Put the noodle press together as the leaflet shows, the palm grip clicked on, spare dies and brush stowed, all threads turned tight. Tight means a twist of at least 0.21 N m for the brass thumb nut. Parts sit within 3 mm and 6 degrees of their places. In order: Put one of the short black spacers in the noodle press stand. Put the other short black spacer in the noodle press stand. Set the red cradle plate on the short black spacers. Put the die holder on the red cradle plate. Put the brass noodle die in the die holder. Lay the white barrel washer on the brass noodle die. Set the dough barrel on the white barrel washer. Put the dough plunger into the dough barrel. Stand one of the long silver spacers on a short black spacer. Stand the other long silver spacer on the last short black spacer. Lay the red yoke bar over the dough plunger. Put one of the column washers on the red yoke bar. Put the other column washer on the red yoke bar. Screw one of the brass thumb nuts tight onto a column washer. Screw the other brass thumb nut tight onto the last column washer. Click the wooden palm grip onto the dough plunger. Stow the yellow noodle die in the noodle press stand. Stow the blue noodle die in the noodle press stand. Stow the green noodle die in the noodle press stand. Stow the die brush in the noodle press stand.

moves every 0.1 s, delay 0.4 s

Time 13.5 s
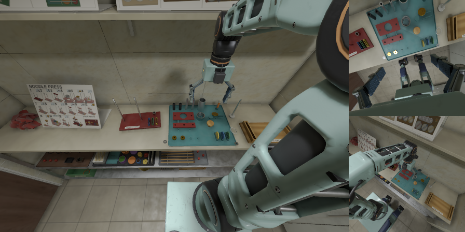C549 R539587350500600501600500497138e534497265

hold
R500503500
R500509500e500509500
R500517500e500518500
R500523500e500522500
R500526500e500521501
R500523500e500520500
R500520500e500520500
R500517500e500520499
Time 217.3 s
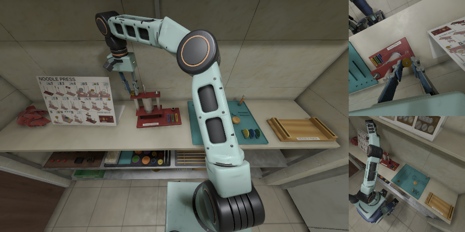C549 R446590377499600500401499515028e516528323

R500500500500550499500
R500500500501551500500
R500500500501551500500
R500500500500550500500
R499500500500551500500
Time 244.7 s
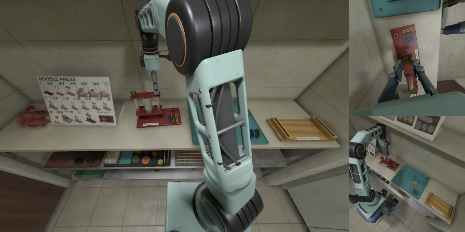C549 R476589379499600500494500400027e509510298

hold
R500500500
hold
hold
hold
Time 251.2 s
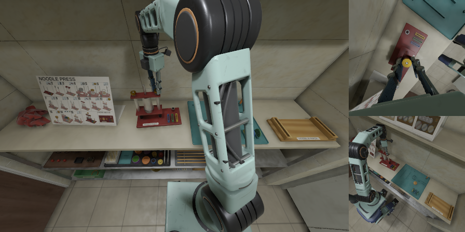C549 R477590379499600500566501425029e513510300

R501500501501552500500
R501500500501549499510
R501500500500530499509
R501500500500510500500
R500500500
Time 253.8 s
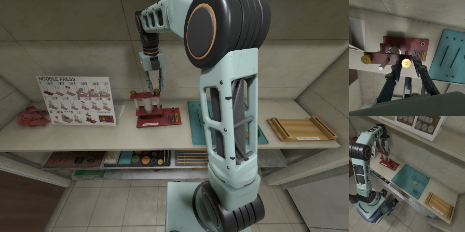C549 R477590379499600501586500551038e518510302

R500500500500448500500
R500500500500447500500
R500500500500448500500
R500500500500448500500
R500500500500448500500
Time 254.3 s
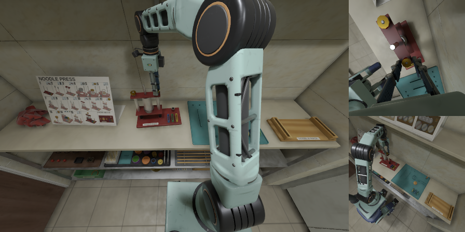C549 R477590379500600500504500600038e522511304

R500500500500447500500
R500500500500451500500
R500501500500470500500
R500500500500490500500
hold
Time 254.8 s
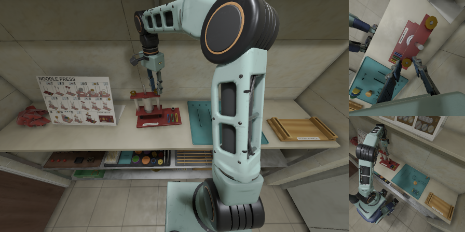C549 R477590379500600501418499557038e526512307

R500500500500500500485
hold
hold
hold
hold
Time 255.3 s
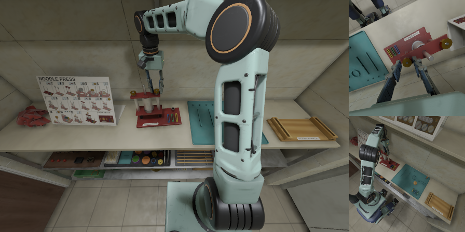C549 R477590379500600501401500512038e529513308

hold
R500500500500504500495
R500500500500523500500
R500500500500542500500
R500500500500550500500
R500500500500553500500
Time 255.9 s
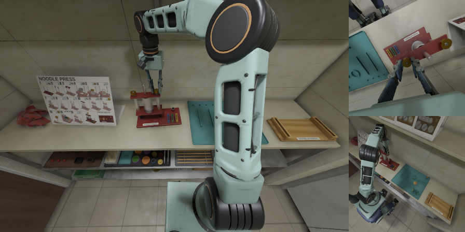C549 R477590379499600501401499512027e529513308

R500500500500552500500
R500500500500552500500
R500500500500552500500
R500500500500552500500
R500500501500553500500
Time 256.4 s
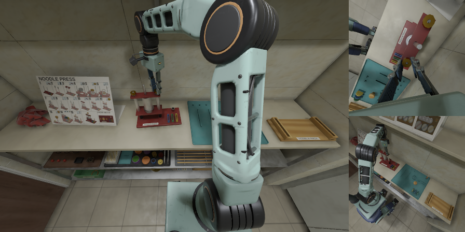C549 R477590379499600501435499576027e525511306

R500500501500553500500
R500500501500552500500
R500500501500553500500
R500500501500553500500
R501500501500552500500
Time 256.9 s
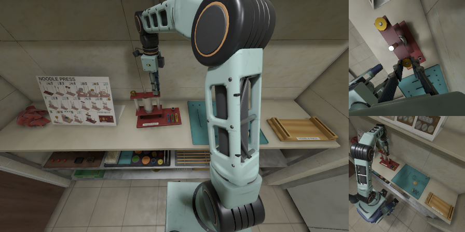C549 R477590379499600500530500596027e521510304

R501500501500553500500
R501500501500553500500
R501500501500553500500
R501500501500552500500
R501500501500553500500
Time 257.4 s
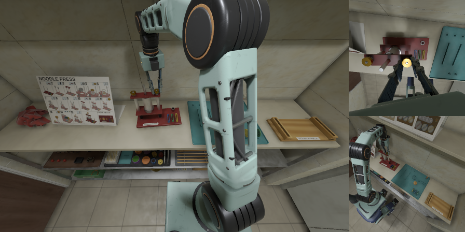C549 R477590379499600500596501527027e517510301

R501500501500553499500
R501500501500553499500
R501500501501553500500
R501500501501553500500
R501500501500552499500
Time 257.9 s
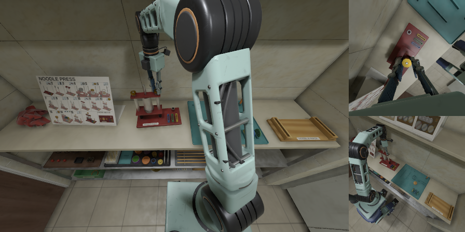C549 R477590379499600500574501433027e513510300

R501500501500553499500
R502500500500550500511
R502500500501530500500
R500500500
R499500500500501499500
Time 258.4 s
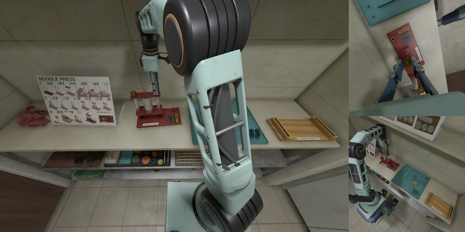C549 R476590379499600500472500404027e508510298

hold
hold
hold
R500500500500477500500
R500500500500455500500
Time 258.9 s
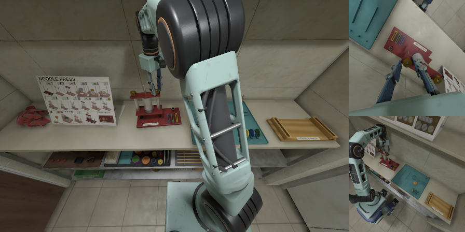C549 R477590379500600501439501421038e507510297

R500500500499448500500
R500500500499448500500
R500500500500447500500
R500500500500448500500
R500500500500447500500
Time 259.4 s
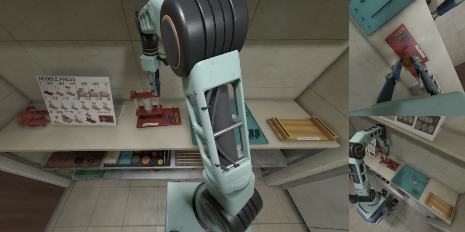C549 R477590379500600501478501402038e508510297

R500501500500448500500
R500500500500447500500
R500500500499448500500
R500500500499448500500
R500500500500447500500
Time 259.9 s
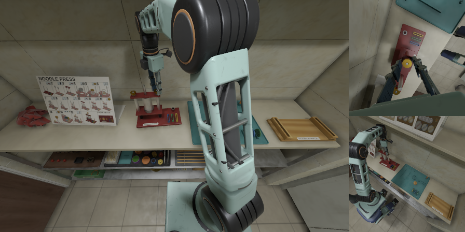C549 R477590379500600501571501430038e512510299

R500500500500448500500
R500500500500448500500
R500500500500447500500
R500500500500447500500
R500500500500448500500
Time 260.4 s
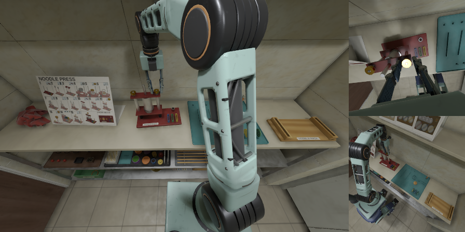C549 R477590379499600501597500523038e516510301

R500500500500448500500
R500500500500447499500
R500500500500448500500
R500500500500447500500
R500500500500448500500
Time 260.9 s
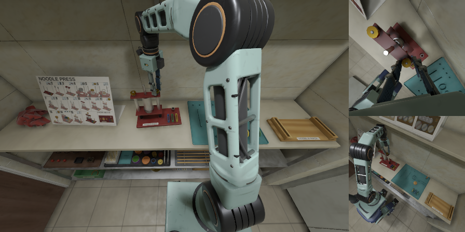C549 R477590379499600501533500594038e520510303

R499500500500448500500
R500500500500448500500
R500500500500448500500
R500500500500451500500
R500500500500470500500
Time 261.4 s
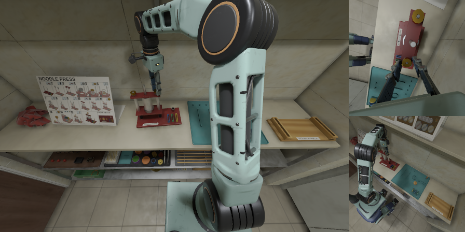C549 R477590379500600501430499571038e525511306

R500500500500490500500
hold
R500500500500500500485
hold
R500500500500501500500
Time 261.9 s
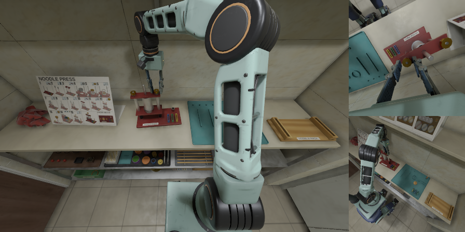C549 R477590379500600501401499512038e528512308

hold
R500500500500504500500
R500500500500522500493
R500500500500542500504
R500500500500552500500
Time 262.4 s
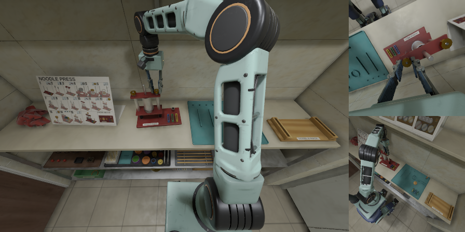C549 R477590379500600501401499513029e528512308

R500500500500552500500
R500500500500552500500
R500500500500552500500
R500500500500552500500
R500500500500553500500
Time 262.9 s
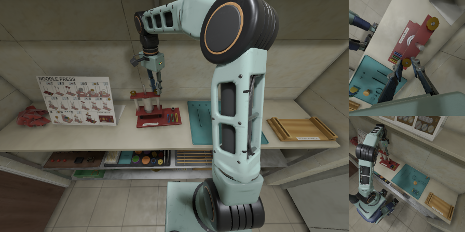C549 R477590379499600501428499569029e526512307

R500500500500553500500
R500500501500553500500
R500500501500552500500
R500500501500552500500
R500500501500552500500
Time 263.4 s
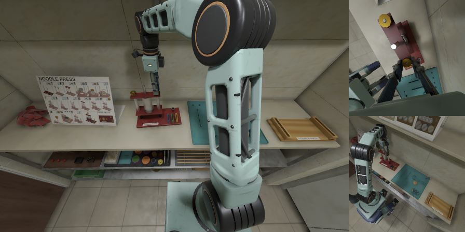C549 R477590379499600501530500595029e521510303

R500500501500552500500
R500500501500553500500
R501500501500552500500
R501500501500553500500
R501500501501553500500
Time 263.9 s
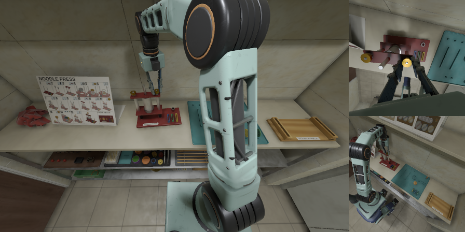C549 R477590379499600500593501536029e517510302

R501500501501553499500
R501500501500552499500
R502500501500552500500
R502500501500552500500
R502500501500553499500
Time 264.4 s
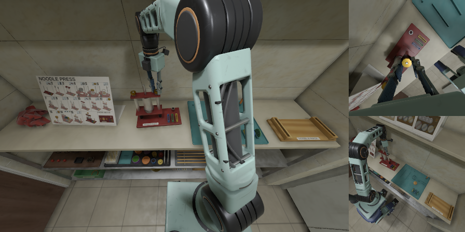C549 R476590379499600501580501440029e514510300

R502500501500552499500
R502500501501553499500
R502500500501550499510
R502500500500531500509
R502500500500510500500
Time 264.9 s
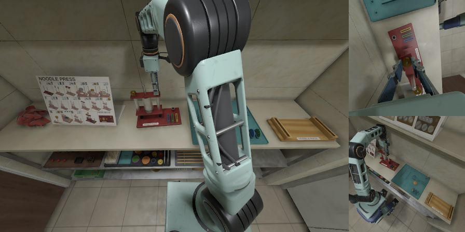C549 R476590379499600500493500400029e510510298

hold
R502500500500500499500
hold
hold
hold
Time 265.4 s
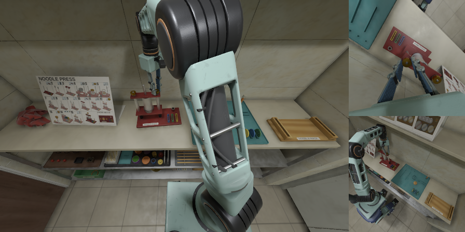C549 R476590379499600501439500420029e507510297

hold
hold
R499500500500477500500
R500500500500455500500
R501500500500449500500
R500500500500448500500
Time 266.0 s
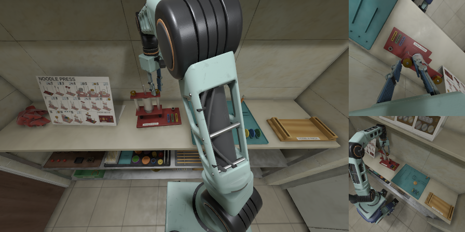C549 R477590379500600501439500421038e507510297

R499500500500447500500
R500500500500447500500
R500500500499447500500
R500500500499448500500
R500501500500448500500
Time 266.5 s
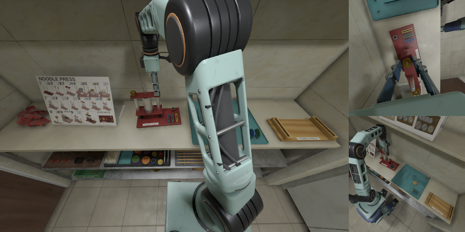C549 R477590379500600501518501402038e510510298

R500500500500447500500
R500500500500448500500
R500500500500448500500
R500500500500447500500
R500500500500447500500
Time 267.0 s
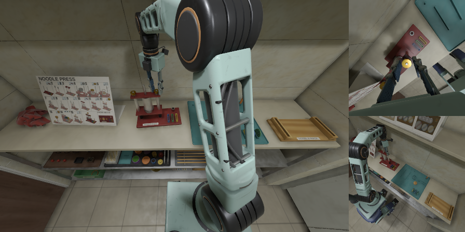C549 R477591379500600501593501463038e514510300

R500500500499448500500
R500500500500447500500
R500500500500448500500
R500500500500448500500
R500500500500448500500
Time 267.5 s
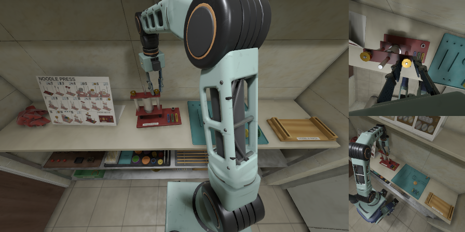C549 R477590379499600501581500559038e518510302

R500500500500447500500
R500500500500447500500
R500500500500452500500
R500500500500470500500
R500500500500490500500
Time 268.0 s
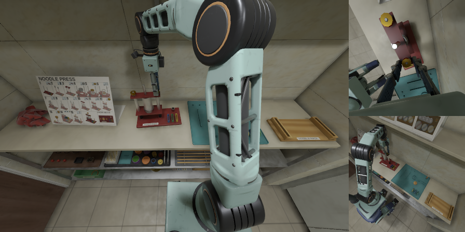C549 R477590379499600501484499599038e523511305

hold
R500500500500500500485
hold
hold
hold
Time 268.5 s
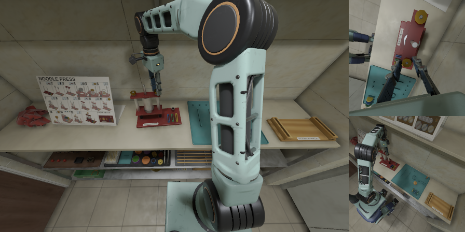C549 R477590379499600500441499581038e525511306

R500500500500504500500
R500500500500523500495
R500500500500543500500
R500500500500551500500
R500500500500552500500
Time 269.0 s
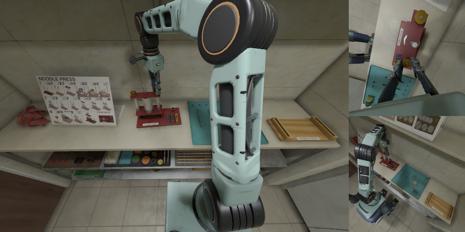C549 R477590379499600500443499582027e524511306

R500500500500553500500
R500500501500552499500
R500500501500553499500
R500500501500553500500
R500500501501552500500
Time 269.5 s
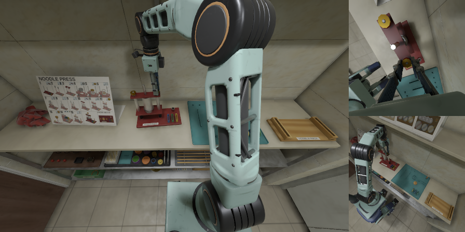C549 R477591379499600500530500595027e521510303

R501500501501552500500
R501500501501553500500
R501500501500552500500
R501500501500552500500
R501500501501552500500
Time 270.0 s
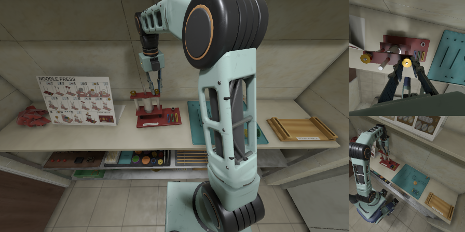C549 R477591379500600500594500535027e517510302

R501500501501552500500
R501500501500553500500
R501500501500553500500
R501500501500553499500
R501500501500553499500
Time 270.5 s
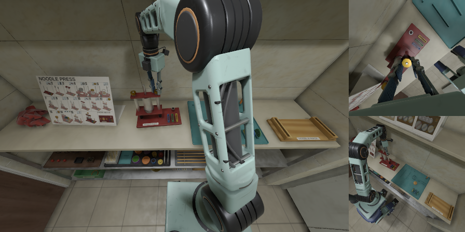C549 R477591379499600501580501440027e514510300

R502500501500552499500
R502500501501553500500
R502500500501549500511
R501500500500529499500
R501500500500510499500
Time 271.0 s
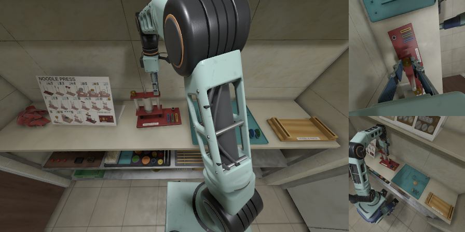C549 R476591379499600500482500402027e509510298

hold
hold
R500500500
hold
hold
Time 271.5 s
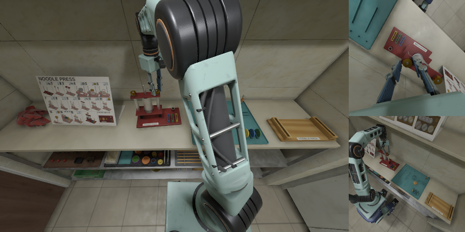C549 R477591379500600501439500421038e507510297

R500500500500478500500
R500500500500456500500
R500500500500450500500
R500500500499450500500
R500500500499449500500
R500501500500448500500
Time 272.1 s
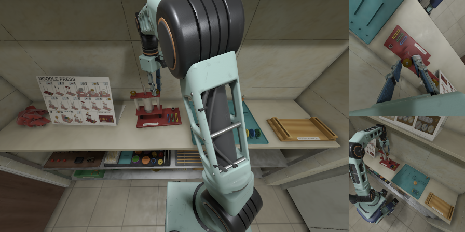C549 R477591379500600501469501405038e508510297

R500500500500449500500
R500500500500449500500
R500500500500449500500
R500500500500449500500
R500500500500450500500
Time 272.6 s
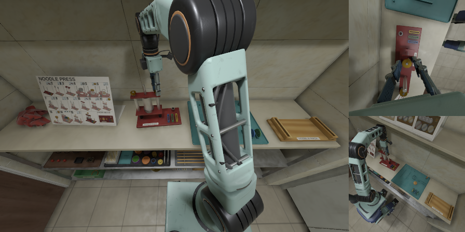C549 R477591379500600501553501415038e511510299

R500500500500449500500
R500500500499448500500
R500500500499448499500
R500501500500449500500
R500500500500449500500
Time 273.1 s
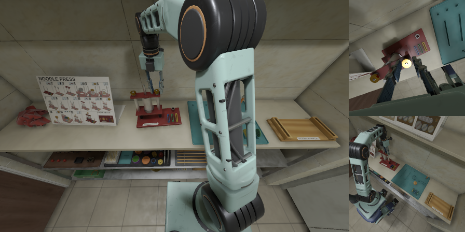C549 R477591379499600501600501496038e515510300

R500499500500450500500
R500500500500453500500
R500500500500470500500
hold
hold
